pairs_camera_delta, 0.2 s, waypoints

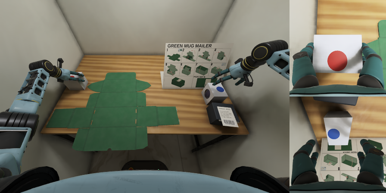R 451 -88 592, 0 35 94, -100 0 0, 109, tips 19 -62 131, 19 62 131, -19 62 131, -19 -62 131. L -495 -128 732, 0 4 100, 100 1 0, 108, tips 19 61 131, 19 -63 132, -19 -70 128, -19 70 128. Base. Head 0 54. Camera 1385, 0 -58 -81

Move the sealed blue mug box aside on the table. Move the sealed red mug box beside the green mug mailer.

R: position x=-1 y=-1 z=+0 grip=-1 index index_x=+0 index_y=+0 index_z=+0 middle middle_x=+0 middle_y=+0 middle_z=+0 ring ring_x=+0 ring_y=+0 ring_z=+0 | L: position x=-1 y=+2 z=+2 rotation rx=-0.2 ry=+0.4 rz=-0.3 grip=+4 thumb thumb_x=+0 thumb_y=+4 thumb_z=+0 index index_x=+0 index_y=-4 index_z=-1 middle middle_x=+0 middle_y=-4 middle_z=-3 ring ring_x=+0 ring_y=+4 ring_z=+0 | base forward=+0 left=+0 turn_left=+0.0 | head pan=+0.1 tilt=-0.1
